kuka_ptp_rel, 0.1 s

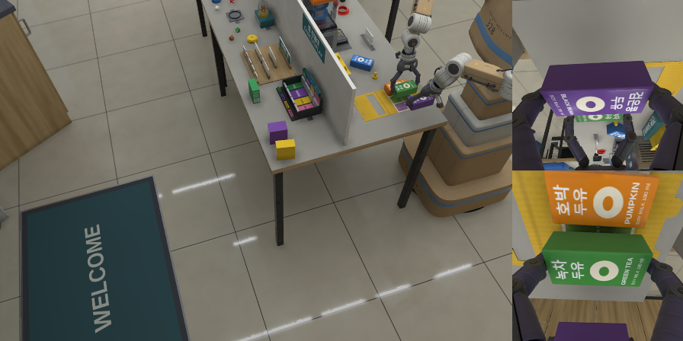R joints 104 2 -118 74 -54 22 -15, 452 -53 831, 0 21 -98, -100 -3 0, 98, tips 0 -58 147, 0 57 147. L joints 100 20 -100 85 -62 15 -20, 451 78 875, 2 -39 -92, 100 2 1, 98, tips 0 57 146, 0 -57 147. Torso joints 435. Base. Camera 1429 1253 2342, -12 -57 -81, -96 27 -5

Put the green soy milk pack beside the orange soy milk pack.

R: PTP_REL {A1 -1.25, A2 -0.21, A3 -0.74, A4 -0.65, A5 0.90, A6 -0.63, A7 -0.33}
R: GRIP(83.4)
L: PTP_REL {A1 -0.10, A2 -0.01, A3 -0.04, A4 -0.01, A5 0.07, A6 -0.07, A7 -0.03}
L: GRIP(83.2)
SET_torso({t1 0.8})
